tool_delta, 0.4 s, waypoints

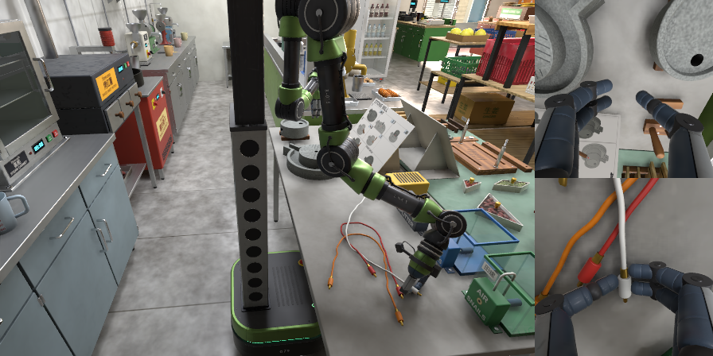R 419 763 610, -4 100 4, 77 1 64, 11, tips 0 -14 130, 12 13 131, -12 14 131. L 250 572 1613, 0 100 0, -10 0 99, 29, tips 0 24 145, 12 -22 147, -12 -22 147. Base. Camera 764, 0 52 85, 100 1 0

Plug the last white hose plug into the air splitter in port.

R500500500500500500489t500516488i500488493m500487493 L500500500500500500501t500500500i500500500m500500500 B500500500
